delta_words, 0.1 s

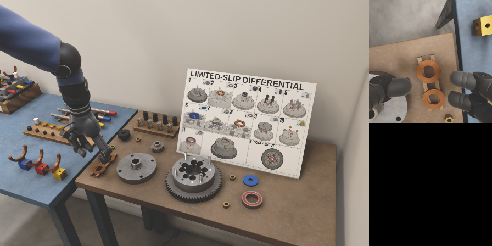R -334 657 774, 0 100 0, -81 0 58, 48, tips 0 -36 159, 15 34 160, -15 35 160. Base. Camera 1524, -3 57 82, 100 6 0

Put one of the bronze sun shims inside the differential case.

R left 5 down 7 away 6 cw 1 open 1t500500500i500500500m500500500
